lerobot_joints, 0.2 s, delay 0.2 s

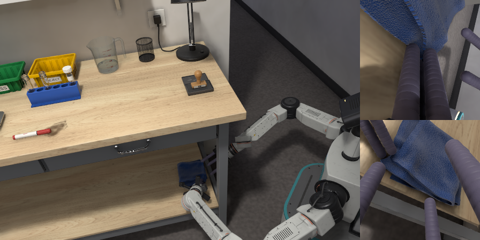R joints 86 26 87 101 33 44 -38, 688 151 321, 58 63 -52, 52 21 83, 83. L joints 62 63 111 89 -32 -59 -144, 687 229 262, 28 -82 -50, 16 -47 87, 8. Torso joints 48. Camera 97 1112 1605, 48 -61 -64, -83 -56 -9
{"right_j1.pos": 85.7, "right_j2.pos": 25.6, "right_j3.pos": 87.3, "right_j4.pos": 100.8, "right_j5.pos": 32.9, "right_j6.pos": 44.1, "right_j7.pos": -38.0, "right_grip.pos": 71, "left_j1.pos": 61.9, "left_j2.pos": 62.8, "left_j3.pos": 111.1, "left_j4.pos": 88.7, "left_j5.pos": -31.9, "left_j6.pos": -59.4, "left_j7.pos": -143.7, "left_grip.pos": 7, "t1.pos": 48.0}

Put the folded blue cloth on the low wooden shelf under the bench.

{"right_j1.pos": 87.8, "right_j2.pos": 27.0, "right_j3.pos": 84.5, "right_j4.pos": 103.8, "right_j5.pos": 28.4, "right_j6.pos": 41.1, "right_j7.pos": -42.5, "right_grip.pos": 86, "left_j1.pos": 61.9, "left_j2.pos": 62.8, "left_j3.pos": 111.1, "left_j4.pos": 88.7, "left_j5.pos": -31.9, "left_j6.pos": -59.4, "left_j7.pos": -143.7, "left_grip.pos": 0, "t1.pos": 48.0}
